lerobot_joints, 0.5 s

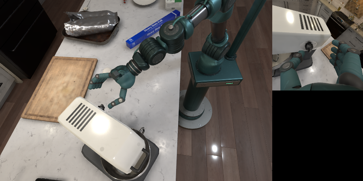R joints 48 18 86 14 14 69, 461 -606 1241, 39 -79 -47, -73 -58 37, 79, tips 0 -50 145, 35 48 147, 12 48 147, -12 48 147, -35 47 147. Camera 781 -425 1790, -51 -8 -85, 1 99 -10
{"j1.pos": 47.7, "j2.pos": 18.4, "j3.pos": 85.8, "j4.pos": 14.5, "j5.pos": 14.2, "j6.pos": 69.0, "grip.pos": 63, "thumb_x.pos": 0.0, "thumb_y.pos": -49.6, "thumb_z.pos": 144.9, "index_x.pos": 34.5, "index_y.pos": 48.0, "index_z.pos": 146.7, "middle_x.pos": 11.5, "middle_y.pos": 47.8, "middle_z.pos": 146.8, "ring_x.pos": -11.5, "ring_y.pos": 47.8, "ring_z.pos": 146.8, "little_x.pos": -34.5, "little_y.pos": 47.5, "little_z.pos": 146.6}

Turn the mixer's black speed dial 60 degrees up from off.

{"j1.pos": 50.3, "j2.pos": 20.0, "j3.pos": 82.7, "j4.pos": 12.2, "j5.pos": 15.4, "j6.pos": 68.0, "grip.pos": 64, "thumb_x.pos": 0.0, "thumb_y.pos": -50.3, "thumb_z.pos": 144.9, "index_x.pos": 34.5, "index_y.pos": 48.3, "index_z.pos": 146.7, "middle_x.pos": 11.5, "middle_y.pos": 48.7, "middle_z.pos": 146.8, "ring_x.pos": -11.5, "ring_y.pos": 48.6, "ring_z.pos": 146.7, "little_x.pos": -34.5, "little_y.pos": 48.5, "little_z.pos": 146.6}
